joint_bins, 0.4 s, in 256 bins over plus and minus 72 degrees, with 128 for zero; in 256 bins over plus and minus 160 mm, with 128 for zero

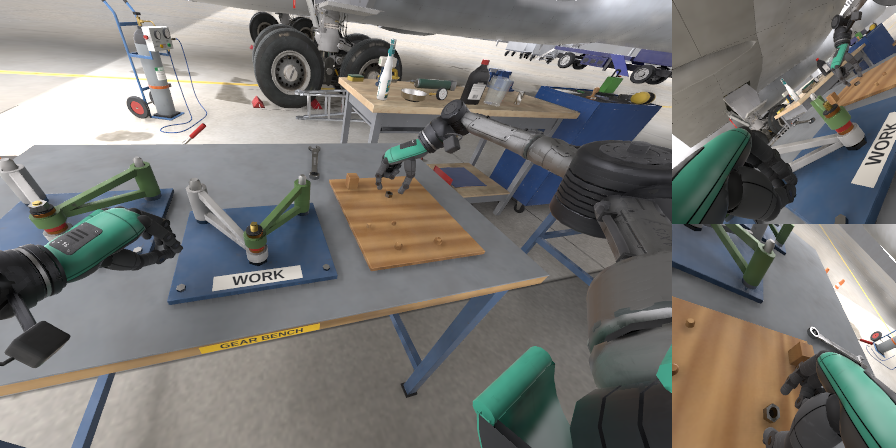R joints 113 65 -110 51 135 -70 -72, 581 -507 28, 0 -1 -100, 67 74 0, 26, tips 15 18 125, 15 75 125, 6 44 75, -10 40 66, -21 39 59. L joints -67 125 63 119 -12 -10 102, 532 10 56, 36 -47 -80, -48 65 -60, 0, tips 15 -41 123, 21 -51 125, 4 -50 125, -12 -51 122, -27 -53 110. Torso joints 179. Base. Head -31 30. Camera 168 -47 373, 63 -45 -64, -51 -86 11

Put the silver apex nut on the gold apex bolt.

125 128 129 127 129 130 126 42 128 131 128 128 124 128 128 128 128 128 128 128 128 128 128 128 128 128 128 128 128 128 0 128 128 128 128 128 128 128 128 128 128 128 128 128 128 128 128 128 128 128 128 128
